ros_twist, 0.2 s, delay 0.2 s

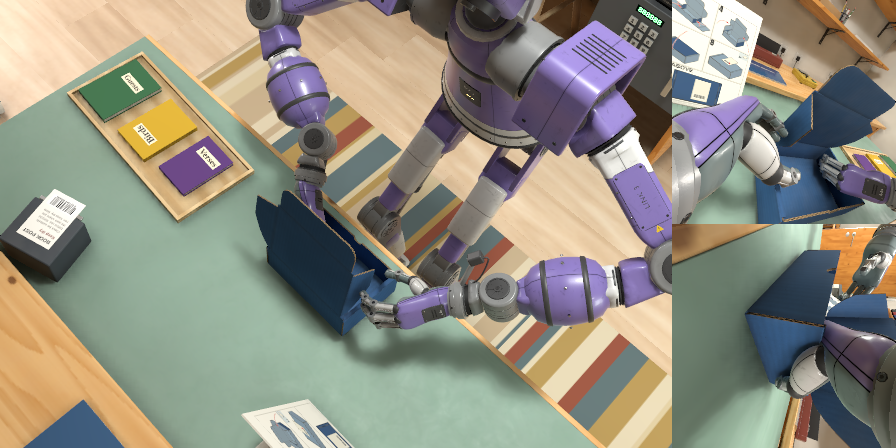R 435 -92 762, 82 -13 -56, 14 99 -3, 5, tips 14 38 123, 20 57 124, 5 58 123, -12 57 121. L 403 125 867, 1 -88 -47, -100 -1 0, 51, tips 15 -13 124, 21 -79 125, 5 -80 125, -13 -81 121. Base. Camera 961 435 2167, -40 -30 -87, -70 71 7

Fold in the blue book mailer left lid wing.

right_twist: {linear: {x: 0.000, y: 0.000, z: 0.000}, angular: {x: 0.00, y: 0.00, z: 0.00}}
right_gripper: {position: 0.000}
right_thumb: {thumb_x: 0.000, thumb_y: 0.000, thumb_z: 0.000}
right_index: {index_x: 0.000, index_y: 0.000, index_z: 0.000}
right_middle: {middle_x: 0.000, middle_y: 0.000, middle_z: 0.000}
right_ring: {ring_x: 0.000, ring_y: 0.000, ring_z: 0.000}
left_twist: {linear: {x: 0.035, y: -0.062, z: -0.001}, angular: {x: 0.00, y: -0.01, z: 0.45}}
left_gripper: {position: 0.051}
left_thumb: {thumb_x: 0.000, thumb_y: 0.000, thumb_z: 0.000}
left_index: {index_x: 0.000, index_y: 0.000, index_z: 0.000}
left_middle: {middle_x: 0.000, middle_y: 0.000, middle_z: 0.000}
left_ring: {ring_x: 0.000, ring_y: 0.000, ring_z: 0.000}
cmd_vel: {linear: {x: 0.000, y: 0.000}, angular: {z: 0.00}}
